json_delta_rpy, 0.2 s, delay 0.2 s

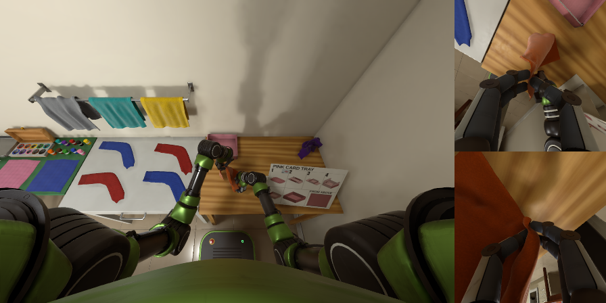R 428 -66 76, -13 20 -97, -82 -57 -1, 0, tips 0 -4 141, 12 8 145, -12 7 144. L 487 13 271, 1 0 -100, 51 -86 0, 0, tips 0 8 142, 12 -8 144, -12 -9 145. Base. Head 0 57. Camera 103 0 1019, 54 0 -84, 0 -100 0

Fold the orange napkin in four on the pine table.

{"right": {"position": {"x": -5.4, "y": -7.1, "z": 13.2}, "rotation": {"roll": -1.4, "pitch": -1.0, "yaw": 1.6}}, "left": {"position": {"x": -8.1, "y": 8.0, "z": 1.5}, "rotation": {"roll": 0.2, "pitch": -0.4, "yaw": 0.4}}}
